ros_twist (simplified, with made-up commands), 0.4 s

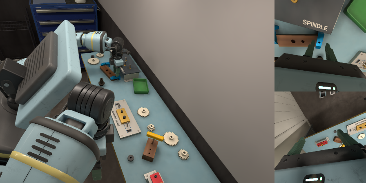R 378 -210 309, 0 0 -100, 0 100 0, 110. L 513 487 64, 0 0 -100, 25 -97 0, 35. Base. Camera 390 -459 777, 22 71 -67, 98 -19 11

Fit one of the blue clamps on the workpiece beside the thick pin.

right_twist: {linear: {x: 0.000, y: 0.000, z: 0.000}, angular: {x: 0.00, y: 0.00, z: 0.00}}
right_gripper: {position: 0.110}
left_twist: {linear: {x: -0.001, y: 0.002, z: -0.013}, angular: {x: 0.00, y: 0.00, z: 0.01}}
left_gripper: {position: 0.035}
cmd_vel: {linear: {x: 0.000, y: 0.000}, angular: {z: 0.000}}
